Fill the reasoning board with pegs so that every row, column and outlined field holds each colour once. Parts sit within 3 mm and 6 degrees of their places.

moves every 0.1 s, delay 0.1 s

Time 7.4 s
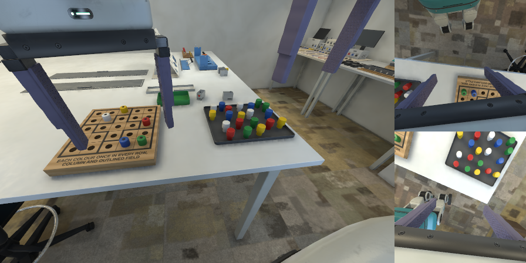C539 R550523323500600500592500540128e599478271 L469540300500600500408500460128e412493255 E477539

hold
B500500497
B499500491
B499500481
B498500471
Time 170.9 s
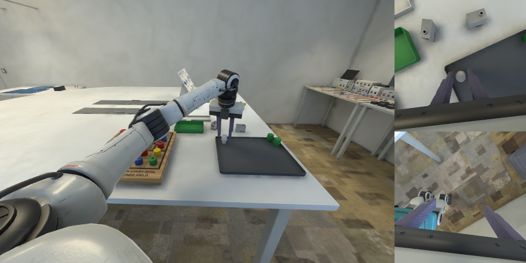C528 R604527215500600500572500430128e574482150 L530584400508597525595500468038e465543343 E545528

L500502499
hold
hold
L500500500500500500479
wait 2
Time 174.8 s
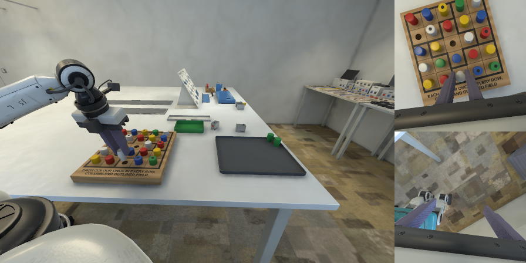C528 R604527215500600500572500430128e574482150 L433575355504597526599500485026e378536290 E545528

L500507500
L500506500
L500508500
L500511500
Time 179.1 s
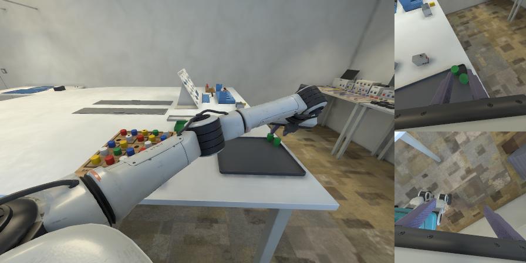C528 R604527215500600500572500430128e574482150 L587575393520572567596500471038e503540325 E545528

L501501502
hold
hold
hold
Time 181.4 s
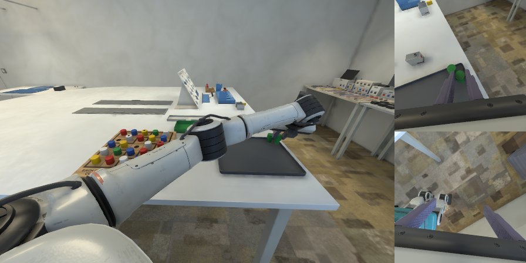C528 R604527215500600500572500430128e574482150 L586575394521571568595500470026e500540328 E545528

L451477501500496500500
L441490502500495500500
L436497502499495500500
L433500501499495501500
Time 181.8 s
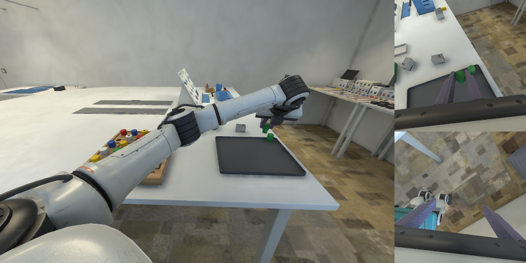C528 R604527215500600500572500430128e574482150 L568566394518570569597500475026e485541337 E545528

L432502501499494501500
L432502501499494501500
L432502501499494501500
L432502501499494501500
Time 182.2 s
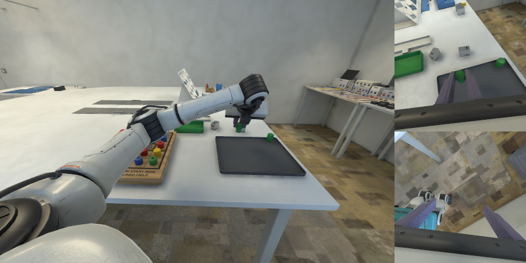C528 R604527215500600500572500430128e574482150 L540566394513570570598499482026e460544344 E545528

L432501502499494501500
L432501501499494500500
L432501501500494500500
L432501501500494501500
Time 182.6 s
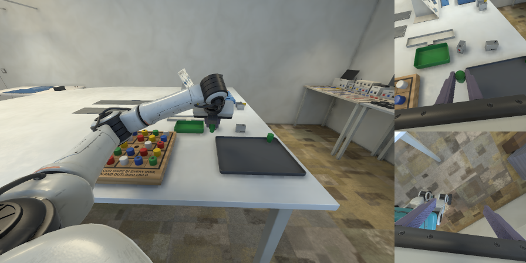C528 R604527215500600500572500430128e574482150 L510566395507570571600499490026e435545343 E545528

L433501501499495501500
L433501501499495500500
L433500501499494500500
L433500501499494500500
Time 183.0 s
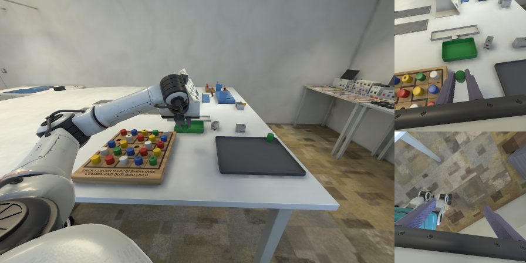C528 R604527215500600500572500430128e574482150 L481566395502570571600499498026e410543333 E545528

L434500501500495500500
L434500500500495501500e459491455
L433500500500495501500e466494454
L433501501500494500500e471496454
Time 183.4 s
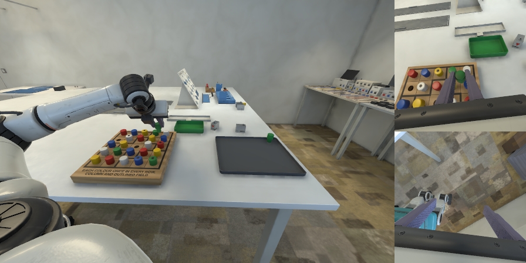C528 R604527215500600500572500430128e574482150 L452566395496571571600500506026e390538314 E545528

L433501501500494500500
L436500501500495500500
L442502501500495500500
L452505500500496501500
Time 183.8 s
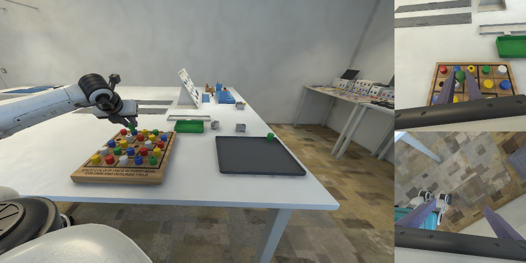C528 R604527215500600500572500430128e574482150 L423566395491571570599499513026e379535294 E545528

L468509500500497501500
L483509500e497504491
L493505500
hold
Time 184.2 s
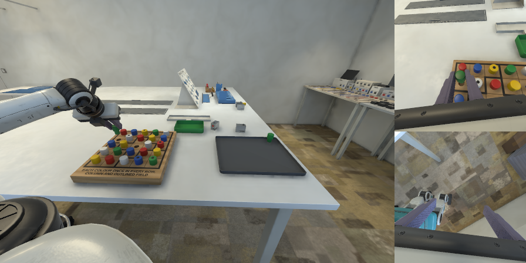C528 R604527215500600500572500430128e574482150 L408569395487571570598500518026e377536286 E545528

hold
L501507500
L501513500
L501514500
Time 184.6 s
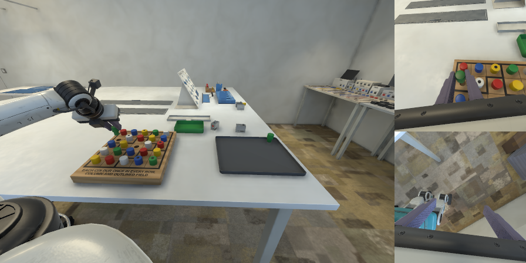C528 R604527215500600500572500430128e574482150 L408571395487571570598500518026e376536286 E545528

L501512500
L500509500
L500507500
L500507500
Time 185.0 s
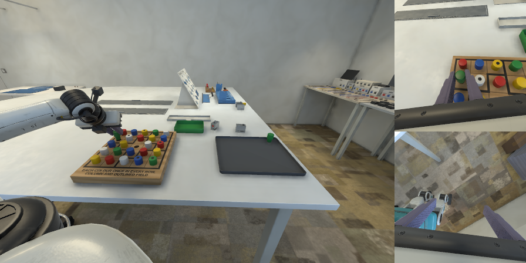C528 R604527215500600500572500430128e574482150 L408577395487571570598500518026e376536285 E545528

L500508499
L500509499
L500510500
L500507500
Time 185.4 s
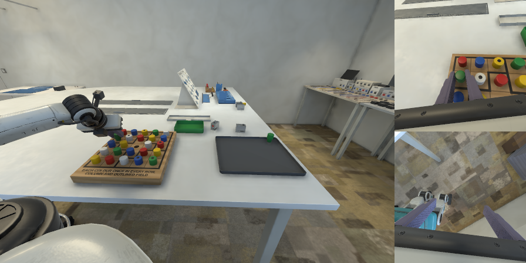C528 R604527215500600500572500430128e574482150 L408580395487570570598500518026e376536285 E545528

hold
hold
L500500500500500499512
hold
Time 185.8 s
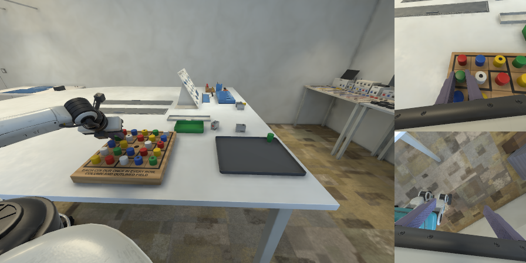C528 R604527215500600500572500430128e574482150 L408581395487571570598500518026e376536285 E545528

hold
hold
hold
hold
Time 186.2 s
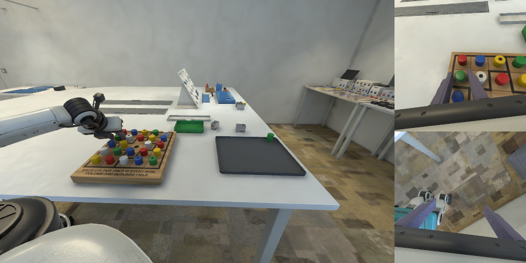C528 R604527215500600500572500430128e574482150 L408581395488571570598499518038e376536285 E545528

L500495500
L500485500
L510478501500502501500
L530478501499504501500e505502519
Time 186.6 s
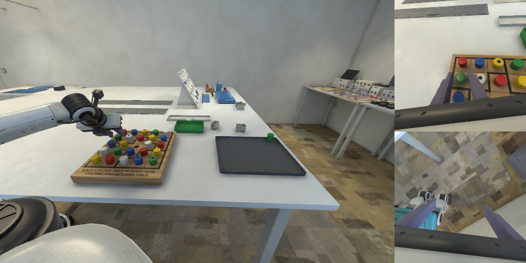C528 R604527215500600500572500430128e574482150 L408577395488571570598500518038e376536285 E545528

L548483503499507500500
L559491504499509500500
L563497503499510500500
L565499503499510500500
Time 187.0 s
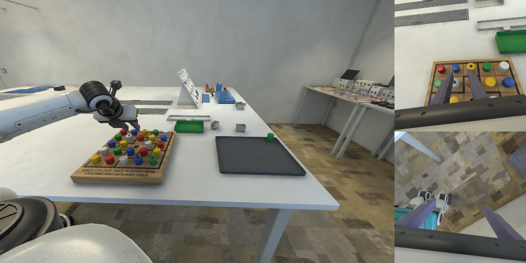C528 R604527215500600500572500430128e574482150 L430571397495572570600500506038e380536295 E545528

L565500504499510500500
L565501504499510500500
L564500503500510500500
L564500503500510500500
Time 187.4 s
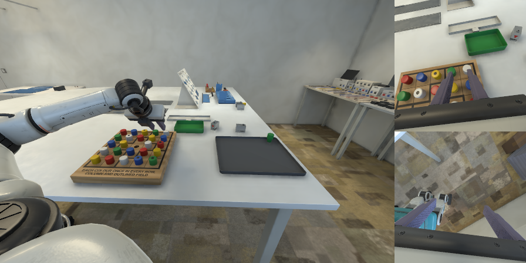C528 R604527215500600500572500430128e574482150 L458571398505573568600501491038e389538313 E545528

L564501503499510500500
L564500503499510500500
L564500502500510500500
L564499503500510500500e543505527
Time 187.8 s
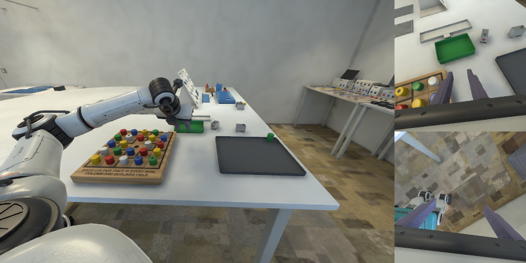C528 R604527215500600500572500430128e574482150 L486571399515574566597501477038e405542329 E545528

L564499503499510500500e545502524
L564500502499511500500e546501520
L564500502500511500500
L564500502500510500500
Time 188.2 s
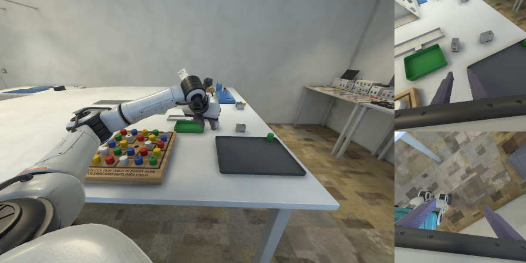C528 R604527215500600500572500430128e574482150 L514571401525575561592501462038e425544340 E545528

L564500502500510500500
L564500502500510500500
L564500503500510499500
L564500503499510499500
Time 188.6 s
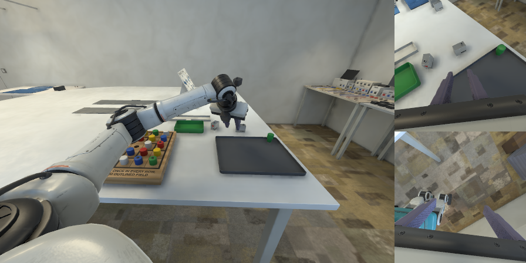C528 R604527215500600500572500430128e574482150 L542571402533576557586501448038e448544345 E545528

L564500503499510500500
L564500502500510500500
L560501502500510499500
L552504502500509499500
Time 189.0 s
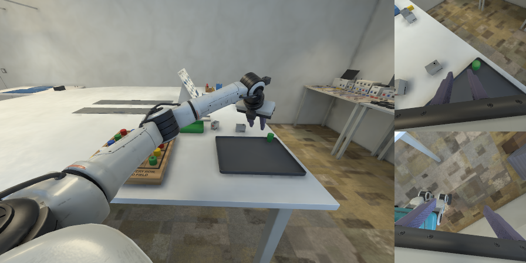C528 R604527215500600500572500430128e574482150 L570572402541577549577500436038e473541342 E545528

L539507502501506499500
L524511502501503499500
L512510502
L504505502
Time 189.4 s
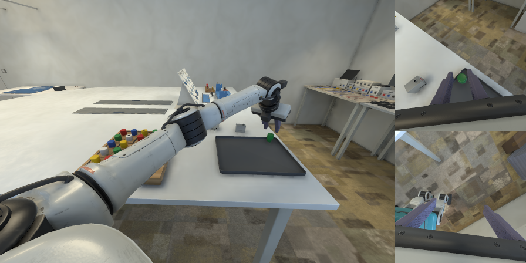C528 R604527215500600500572500430128e574482150 L585575403545577546572500430038e491539334 E545528

hold
L499500501500501500500
hold
L500501500500500500500
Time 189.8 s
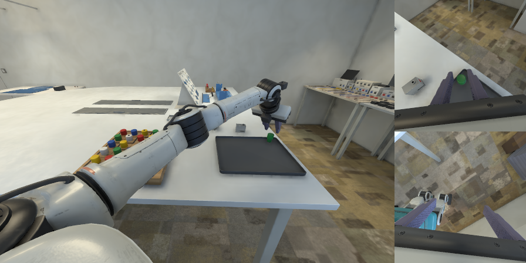C528 R604527215500600500572500430128e574482150 L585576403545577546571500430038e493539333 E545528

L500506500
L500516500
L500520501
L500517501
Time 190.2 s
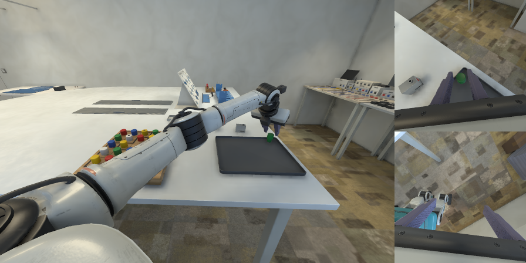C528 R604527215500600500572500430128e574482150 L586581403545577546571500430038e492542333 E545528

L500511500
hold
L500501500
hold
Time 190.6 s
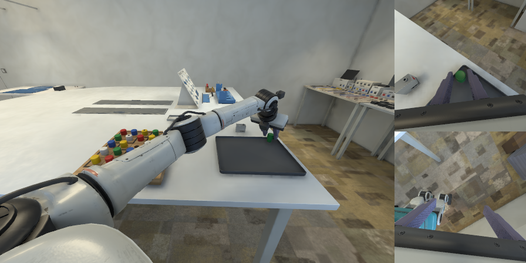C528 R604527215500600500572500430128e574482150 L586584403545576546571500430038e492544334 E545528

hold
L500500500500500500479
hold
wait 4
L500494500
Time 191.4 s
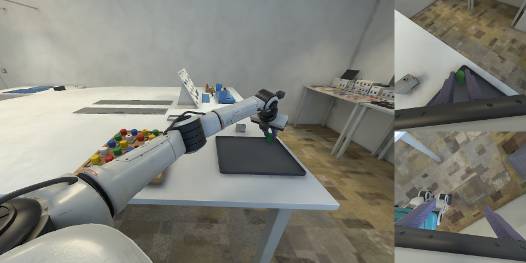C528 R604527215500600500572500430128e574482150 L586584403545576546571500430026e491544334 E545528

L500483500
L494470499
L482460497500498500500
L466463496500497500500
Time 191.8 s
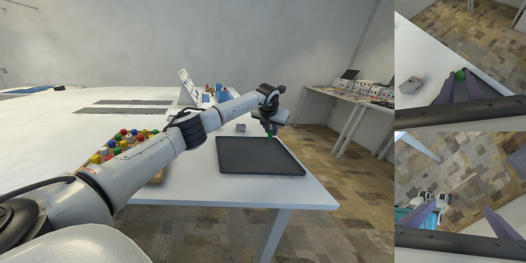C528 R604527215500600500572500430128e574482150 L585577403545576546571500430026e491541334 E545528

L452477494499496500500
L443490493499495500500
L438498492499495500500
L435501491499495501500
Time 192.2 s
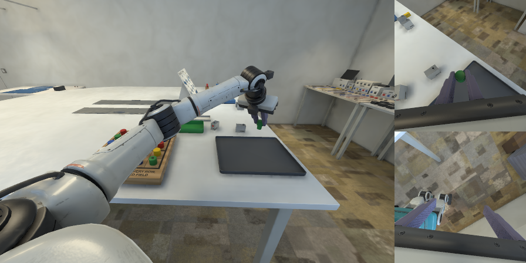C528 R604527215500600500572500430128e574482150 L566566401543576549576500434026e471540342 E545528

L433501490499494501500
L432502490499494501500
L432502491499494501500
L433501491499494501500
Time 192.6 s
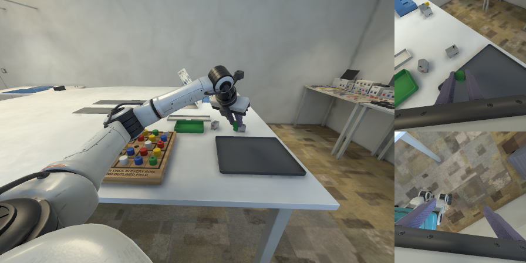C528 R604527215500600500572500430128e574482150 L537566397538576553581500441026e444543344 E545528

L433501490499494500500
L432501490499494500500
L432501491499494501500
L433501491499494501500
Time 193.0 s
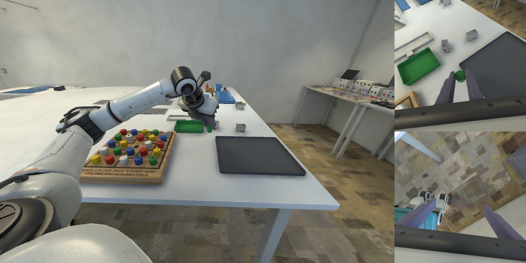C528 R604527215500600500572500430128e574482150 L508566392534576556586500448026e418543337 E545528

L433501491499494500500
L433501490499494500500
L433501490499494501500e456493453
L433500491499494501500
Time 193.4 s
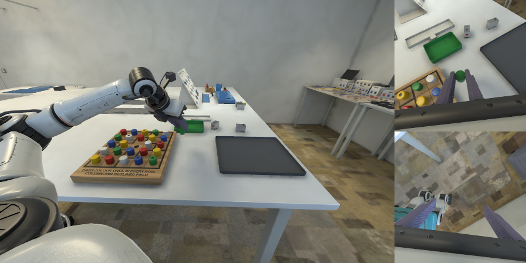C528 R604527215500600500572500430128e574482150 L479566388529576558590500456026e395539320 E545528

L434501491499494500500
L436502491499494500500
L441503492500494500500e480503453
L451505493500495501500
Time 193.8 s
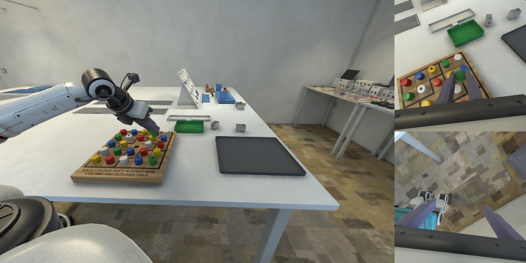C528 R604527215500600500572500430128e574482150 L450567384523577560593499464026e380537297 E545528

L467508495500497501500
L481509498
L492506499500499500500
L498502500
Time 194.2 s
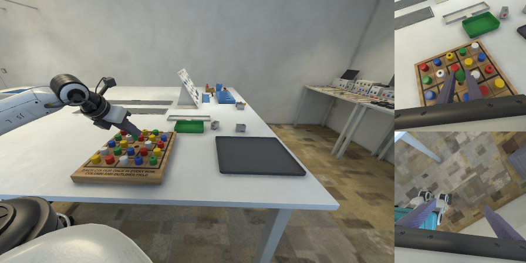C528 R604527215500600500572500430128e574482150 L435570382520577561595500469026e376539284 E545528

hold
hold
L500507500
L500514500
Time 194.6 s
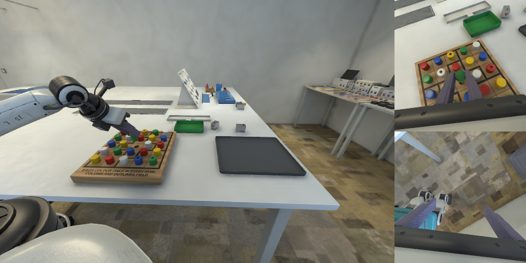C528 R604527215500600500572500430128e574482150 L434570382520576561595500469026e376539284 E545528

L500514500
L500512499
L500509499
L500507500
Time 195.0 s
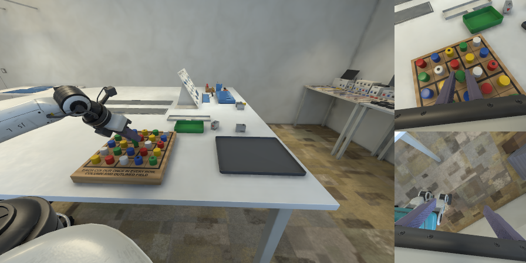C528 R604527215500600500572500430128e574482150 L434576381520577561595500469026e375539282 E545528

L500506501
L500508500
L500510500
L500510500
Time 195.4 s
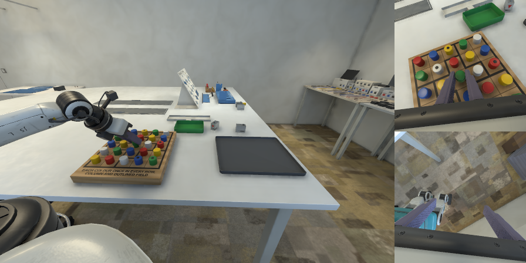C528 R604527215500600500572500430128e574482150 L434580382520576561595500469026e375539281 E545528

hold
L500502500
hold
hold
L500500500500500500512
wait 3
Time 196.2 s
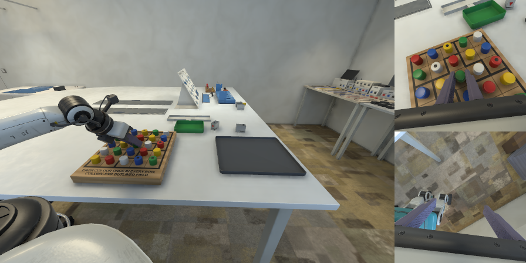C528 R604527215500600500572500430128e574482150 L434582382520576561595500469026e375539281 E545528

hold
hold
L500498500
L500490500e500504502
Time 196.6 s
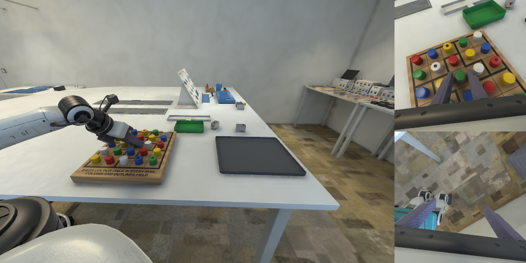C528 R604527215500600500572500430128e574482150 L434582382520576561595500469038e375539281 E545528

L500479499
L500465497
L501456493
L503453484
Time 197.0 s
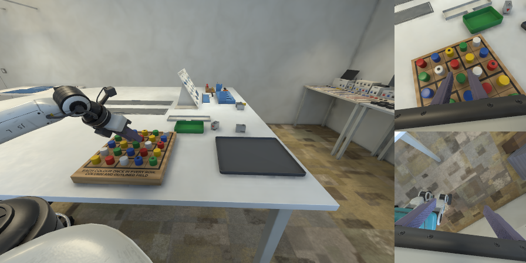C528 R604527215500600500572500430128e574482150 L434571381520576561595500470038e376539283 E545528

L505457473e500500500
L506466465
L507475463
L506483470
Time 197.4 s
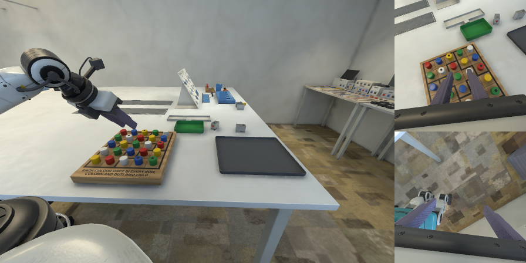C528 R604527215500600500572500430128e574482150 L436553368520576562595500469038e375538281 E545528

L504490479
L502496490
L500499497
hold
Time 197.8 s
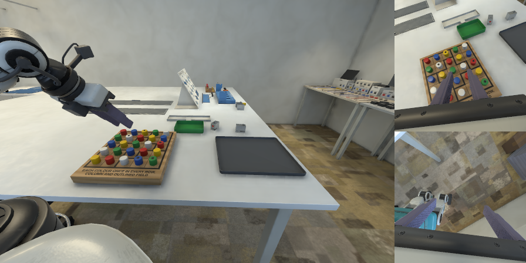C528 R604527215500600500572500430128e574482150 L438549361520576562595500470038e375538279 E545528

hold
hold
hold
hold
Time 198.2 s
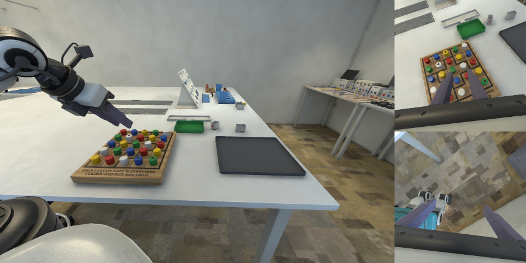C528 R604527215500600500572500430128e574482150 L438549361520576561595500470038e375538279 E545528

hold
hold
hold
hold
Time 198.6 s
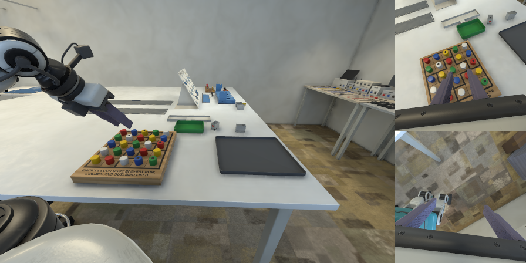C528 R604527215500600500572500430128e574482150 L438549361520576561595500469038e375538279 E545528

done
